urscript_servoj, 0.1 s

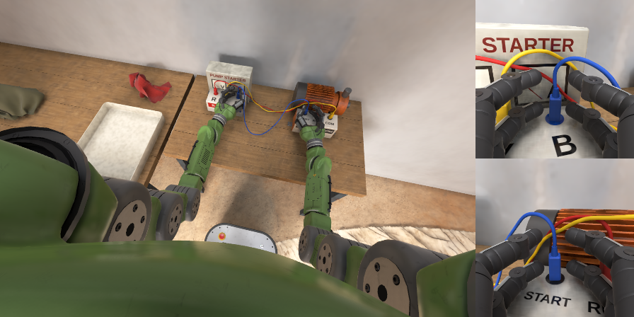R joints 4 9 -7 77 135 -26 -33, 688 -161 111, 97 24 5, 24 -97 1, 21, tips 19 -19 147, 18 18 147, -18 19 147, -18 -19 146. L joints 3 12 -3 70 132 -25 -30, 718 158 107, 97 -24 1, -24 -97 1, 24, tips 18 20 147, 18 -20 146, -18 -19 146, -18 20 147. Torso joints 723. Base. Camera 103 14 768, 41 9 -91, 22 -98 0
servoj([0.0653, 0.1497, -0.1227, 1.3510, 2.3591, -0.4604, -0.5836]) # right
rq_move(213) # right
set_thumb([0.019, -0.019, 0.147]) # right
set_index([0.018, 0.018, 0.147]) # right
set_middle([-0.018, 0.019, 0.147]) # right
set_ring([-0.018, -0.019, 0.146]) # right
servoj([0.0538, 0.2078, -0.0535, 1.2146, 2.3042, -0.4295, -0.5319]) # left
rq_move(206) # left
set_thumb([0.018, 0.020, 0.147]) # left
set_index([0.018, -0.020, 0.146]) # left
set_middle([-0.018, -0.019, 0.146]) # left
set_ring([-0.018, 0.020, 0.147]) # left
set_torso([0.723])
set_base([0.000, 0.000, 0.0000])

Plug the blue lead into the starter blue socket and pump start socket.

servoj([0.1182, 0.0430, -0.0720, 1.4662, 2.0832, -0.4882, -0.3178]) # right
rq_move(200) # right
set_thumb([0.019, -0.023, 0.147]) # right
set_index([0.018, 0.023, 0.147]) # right
set_middle([-0.018, 0.023, 0.147]) # right
set_ring([-0.018, -0.023, 0.146]) # right
servoj([0.1015, 0.0738, 0.0347, 1.3298, 2.0030, -0.4548, -0.2429]) # left
rq_move(199) # left
set_thumb([0.018, 0.023, 0.147]) # left
set_index([0.018, -0.023, 0.146]) # left
set_middle([-0.018, -0.023, 0.146]) # left
set_ring([-0.018, 0.023, 0.147]) # left
set_base([0.000, 0.000, -0.0001])
